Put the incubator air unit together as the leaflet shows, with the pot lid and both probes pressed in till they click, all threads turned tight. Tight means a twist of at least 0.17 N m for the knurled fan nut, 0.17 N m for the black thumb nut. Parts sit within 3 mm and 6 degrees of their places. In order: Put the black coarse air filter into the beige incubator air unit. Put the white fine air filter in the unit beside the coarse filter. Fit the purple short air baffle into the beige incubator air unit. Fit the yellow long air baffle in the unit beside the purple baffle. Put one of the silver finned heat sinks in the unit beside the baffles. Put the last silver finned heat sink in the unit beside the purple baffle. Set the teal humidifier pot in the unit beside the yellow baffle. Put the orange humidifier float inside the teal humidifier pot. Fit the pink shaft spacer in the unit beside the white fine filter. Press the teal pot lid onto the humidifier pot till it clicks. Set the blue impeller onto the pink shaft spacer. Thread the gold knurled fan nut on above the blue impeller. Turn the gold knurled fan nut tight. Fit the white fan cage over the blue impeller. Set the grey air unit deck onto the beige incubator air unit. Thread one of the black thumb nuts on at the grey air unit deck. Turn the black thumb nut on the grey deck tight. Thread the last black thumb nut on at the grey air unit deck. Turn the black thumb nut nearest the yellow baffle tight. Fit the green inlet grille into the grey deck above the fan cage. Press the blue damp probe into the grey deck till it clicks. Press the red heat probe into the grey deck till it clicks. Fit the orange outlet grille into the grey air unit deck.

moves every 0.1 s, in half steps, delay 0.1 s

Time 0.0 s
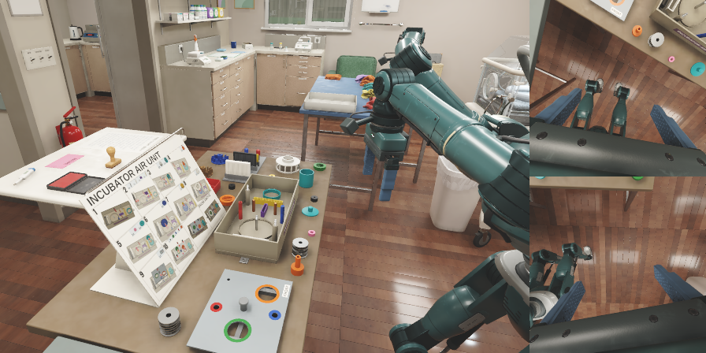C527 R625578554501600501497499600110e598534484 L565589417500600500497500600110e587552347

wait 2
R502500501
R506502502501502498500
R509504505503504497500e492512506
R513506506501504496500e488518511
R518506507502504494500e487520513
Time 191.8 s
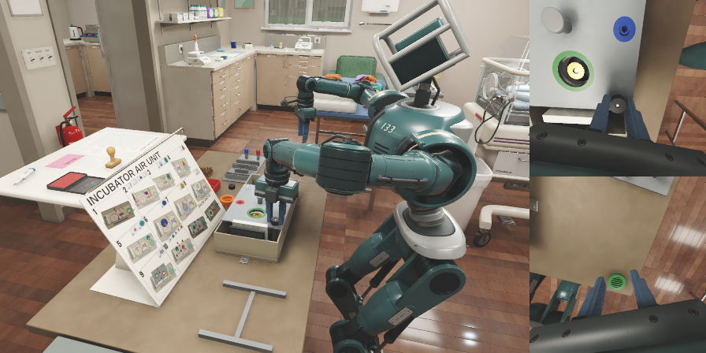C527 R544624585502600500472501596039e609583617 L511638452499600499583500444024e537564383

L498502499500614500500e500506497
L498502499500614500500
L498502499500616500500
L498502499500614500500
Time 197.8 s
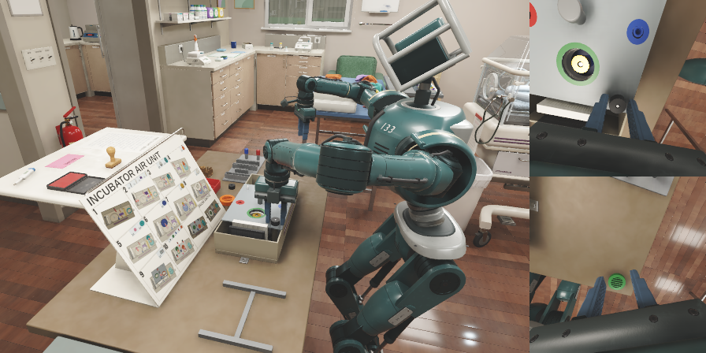C527 R544624585502600500472501596039e609583617 L511638452500600500598500482031e537563384

L500500500500500500500
L500500500500500500469
hold
hold
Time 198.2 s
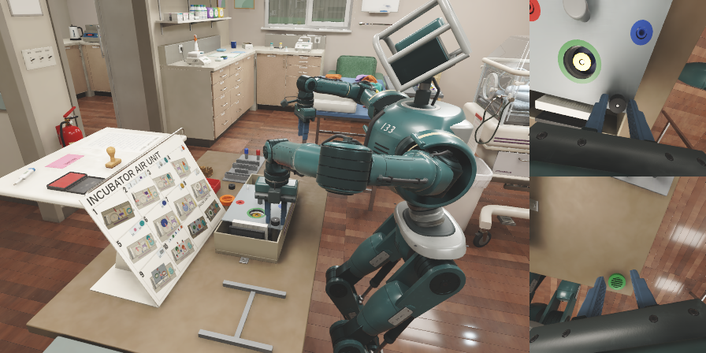C527 R544624585502600500472501596039e609583617 L511638452500600500599500483025e537563384

hold
L500500500500508500500
L500500500500546500500
L500500500500588500500
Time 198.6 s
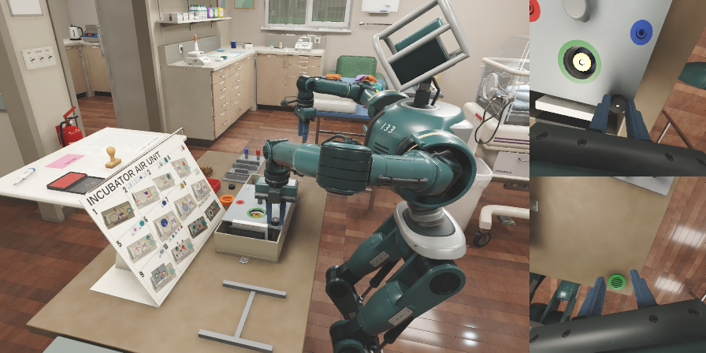C527 R544624585502600500472501596039e609583617 L511638452500600500597500478024e537563384

L500500500500610500500e498506499
L500500500500614500500
L500500500500614500500
L500500500500614500500
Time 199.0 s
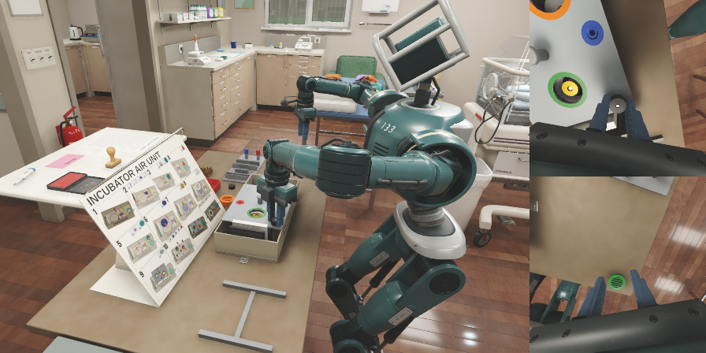C527 R544624585502600500472501596039e609583617 L511638452499600500554500416024e537565383

L500500500500614500500
L500500500500616500500e501506496
L500500500500614500500
L499500502500614500500
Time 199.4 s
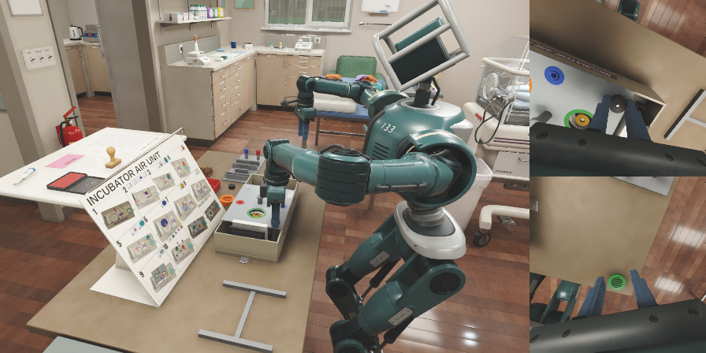C527 R544624585502600500472501596039e609583617 L511638452499600500474499403024e537567382

L499500502501614498500e500506497
L499500502501614498500
L500500500500614500500
L500500500501616498500
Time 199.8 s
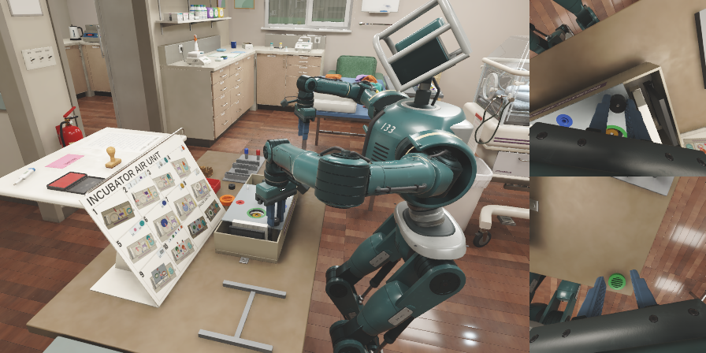C527 R544624585502600500472501596039e609583617 L511638452499600500412499453024e537569382

L500500500501616498500e500508497
L500500500501614498500
L500500500501614498500
L500500500501614498500e500504500
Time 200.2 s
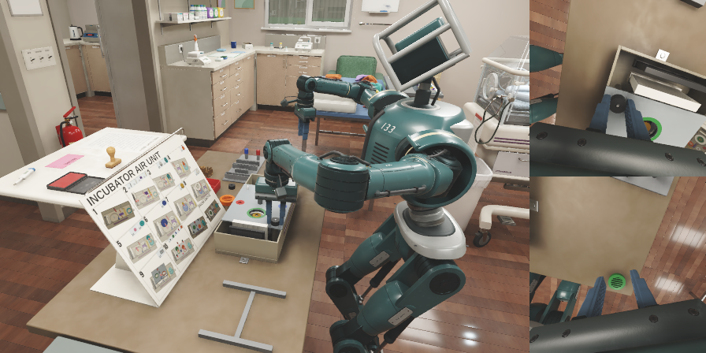C527 R544624585502600500472501596039e609583617 L511638452499600500406499533024e537571381

L500500500501616498500
L500500500500614500500
L500500500500616500500
L500500500500614500500e499502502
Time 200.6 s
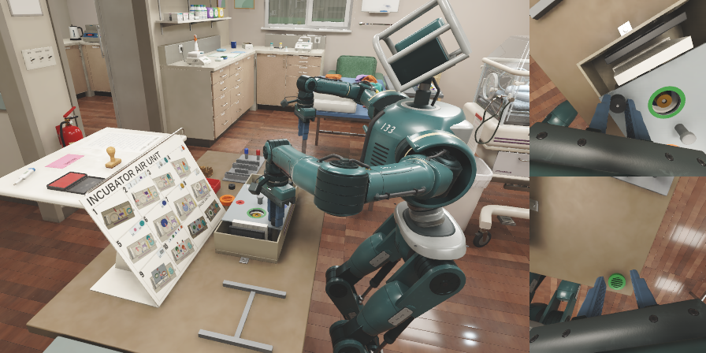C527 R544624585502600500472501596039e609584617 L511638452500600500460500592024e537573381

L500500500500616500500
L500500500500616500500
L500500500500616500500
L500500500500608500500e500502500
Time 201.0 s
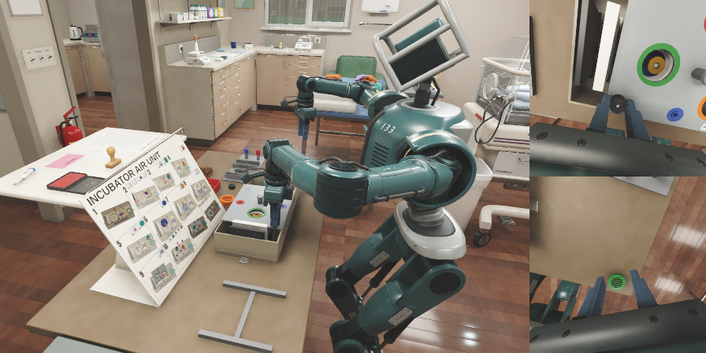C527 R544624585502600500472501596039e609583617 L511638452500600500541500591024e536574381

L500500500500570500500
hold
hold
hold
